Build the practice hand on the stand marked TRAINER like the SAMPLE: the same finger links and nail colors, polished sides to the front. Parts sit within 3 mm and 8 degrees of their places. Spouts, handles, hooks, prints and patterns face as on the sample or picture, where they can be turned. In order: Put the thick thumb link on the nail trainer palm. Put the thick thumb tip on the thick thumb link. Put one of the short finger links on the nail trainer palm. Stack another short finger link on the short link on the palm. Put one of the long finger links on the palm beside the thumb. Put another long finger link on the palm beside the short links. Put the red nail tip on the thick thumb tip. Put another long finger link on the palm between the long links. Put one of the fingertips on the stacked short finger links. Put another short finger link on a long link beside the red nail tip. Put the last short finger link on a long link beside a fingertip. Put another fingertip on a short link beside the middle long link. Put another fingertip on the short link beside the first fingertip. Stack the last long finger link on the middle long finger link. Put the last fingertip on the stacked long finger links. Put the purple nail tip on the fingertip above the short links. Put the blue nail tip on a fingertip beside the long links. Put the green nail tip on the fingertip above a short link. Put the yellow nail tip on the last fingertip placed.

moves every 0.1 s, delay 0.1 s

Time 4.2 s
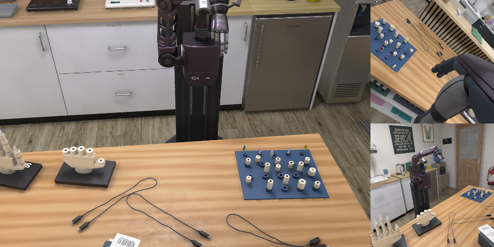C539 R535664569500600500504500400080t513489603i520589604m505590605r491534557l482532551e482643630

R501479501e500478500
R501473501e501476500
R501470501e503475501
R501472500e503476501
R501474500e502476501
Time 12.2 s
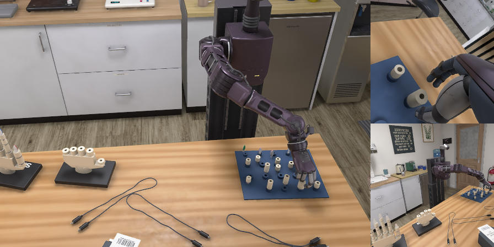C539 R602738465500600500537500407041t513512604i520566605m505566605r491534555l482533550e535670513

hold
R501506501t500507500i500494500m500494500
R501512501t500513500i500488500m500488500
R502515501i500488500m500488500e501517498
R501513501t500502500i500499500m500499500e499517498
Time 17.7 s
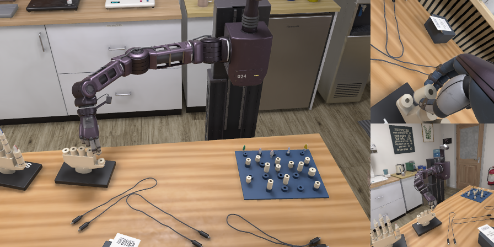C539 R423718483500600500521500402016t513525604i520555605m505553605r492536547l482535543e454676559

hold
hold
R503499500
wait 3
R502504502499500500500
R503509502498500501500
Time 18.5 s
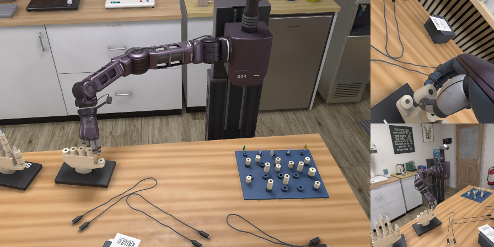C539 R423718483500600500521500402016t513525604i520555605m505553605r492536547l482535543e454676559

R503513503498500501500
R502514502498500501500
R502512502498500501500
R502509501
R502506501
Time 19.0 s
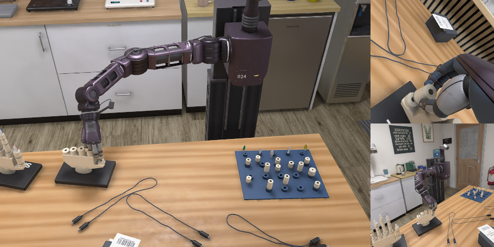C539 R424724484499600497521498402016t513525604i520555605m505553605r492536547l482535543e453678563

R502504500
R502504500
R501504501
R501503501
Rt502511497m500496498
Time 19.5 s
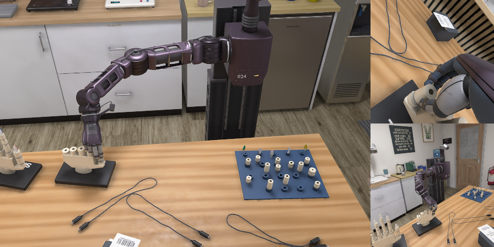C539 R424726484499600497521497402016t513526604i520555605m505553605r492536547l482535543e453679563

Rt502512497i499492498m500495498
Rt502514495i499491497
Rt502515495m499495498
R502502501
R502504500
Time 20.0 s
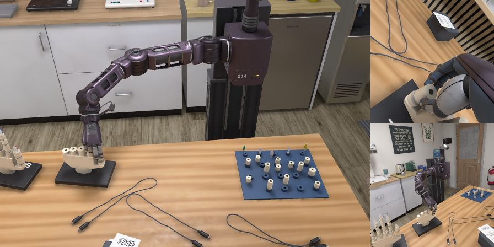C539 R424726484499600497521497402015t513526604i520555605m505553605r492536547l482535543e453679563

R502506500500500501500
R501507500
R501507500
R501506500501500501500
R501505500
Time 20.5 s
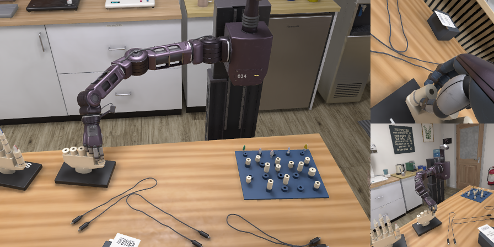C539 R424728484498600497521497402015t513526604i520555605m505553604r492536547l482535543e453679563

R501505500
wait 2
R501503500t501508498i499495499m500497499
R501501500t500501500i500500501m500499500
R501500500t500498500i500502500m500502500
R501499501t500496500i500504500m500504500
R502494501t500489500i500511499m500512500r500500501l500500501
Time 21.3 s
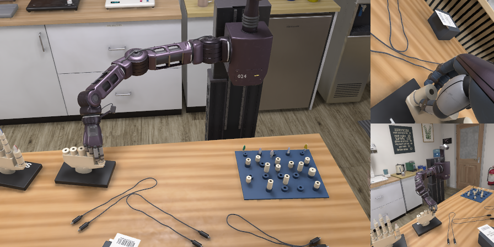C539 R424728484497600497521498402018t513524604i520556606m505553605r492536547l482535543e453679563

R506488501t500488500i500511500m500512501r500499505l501498502
R517488500t500491500i500507500r500499504l500498504
R531492500t500496500m501503500l500499503
R546497500500499500500t500499500r500498503l500500502
R557498500r500498503l500501503
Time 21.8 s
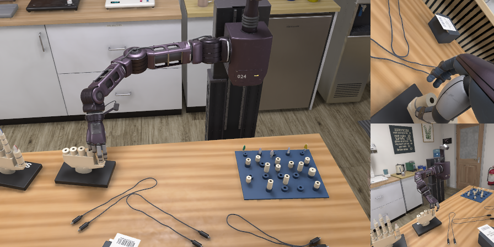C539 R429725483497600498521498402041t512512604i520567605m505566605r492535551l482533546e452679567

R563499500
R566499500499499499500r500500502l500500501
R567500500r500501502l501499502
R566500499500498499500
R566500499
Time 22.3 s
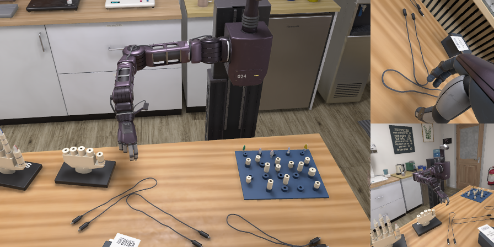C539 R457725483497600497522497403042t512512604i520567605m506566605r492533555l482533549e450680573

R566500499
R567500499500499499500
R566500499
R566500499500499499500e510490473
R566500499500499499500e512487469
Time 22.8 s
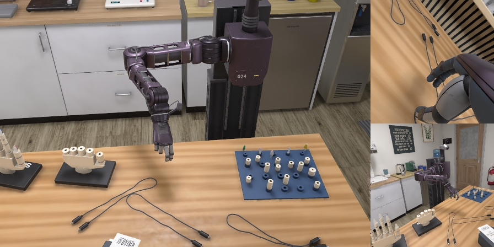C539 R487725483497600497524498403042t512512604i520567605m506566605r492534556l483533550e452679566

R565500498500498499500
R566500498
R565500497500498499500
R565500497500498499500
R565500496500497499500e535490456
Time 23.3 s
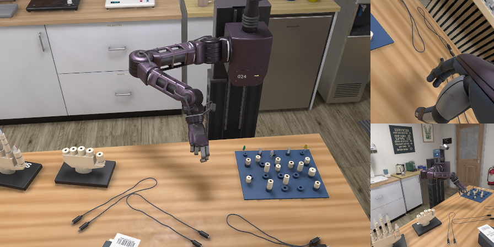C539 R517725482498600497526497404042t512512604i520567605m506566605r492534556l483533550e460674549

R565500495501496499500
R565501495501496500500
R566503497501496499500
R565504499501497499500e547497465
R565504501501497499500
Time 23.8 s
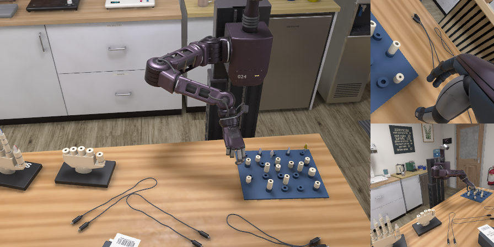C539 R547726479499600498532499405042t512512604i520567605m506566605r492534556l483533550e478671529

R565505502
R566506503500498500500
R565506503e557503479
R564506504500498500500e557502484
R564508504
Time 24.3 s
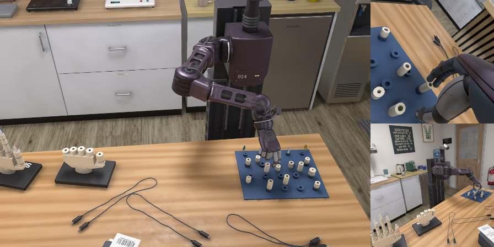C539 R577728480499600500535500406042t512512604i520567605m506566605r492534556l483533550e504671516

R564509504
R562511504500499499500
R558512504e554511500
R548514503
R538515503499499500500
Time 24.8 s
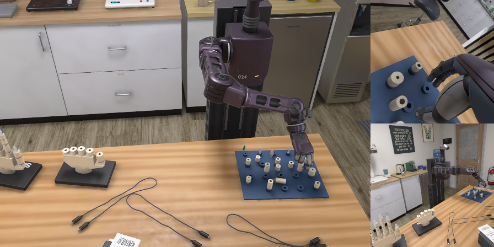C539 R606733481500600501537501407042t512512604i520567605m506566605r492534556l483533550e531676512

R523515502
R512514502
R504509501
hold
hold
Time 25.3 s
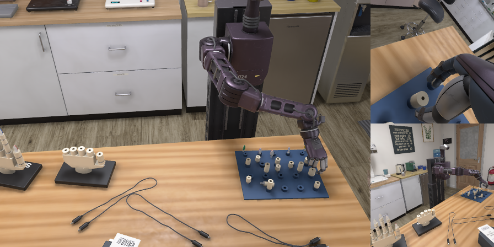C539 R617740482500600500537500407042t512512604i520567605m506566605r492534556l483533550e542680513

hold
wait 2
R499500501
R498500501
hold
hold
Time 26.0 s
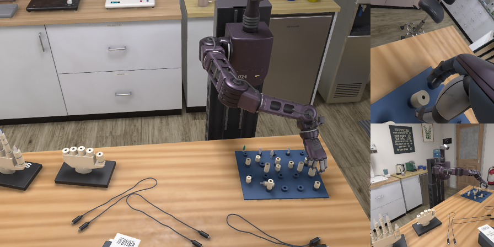C539 R616740482500600500537500407042t512512604i520567605m506566605r492534556l483533550e542681513

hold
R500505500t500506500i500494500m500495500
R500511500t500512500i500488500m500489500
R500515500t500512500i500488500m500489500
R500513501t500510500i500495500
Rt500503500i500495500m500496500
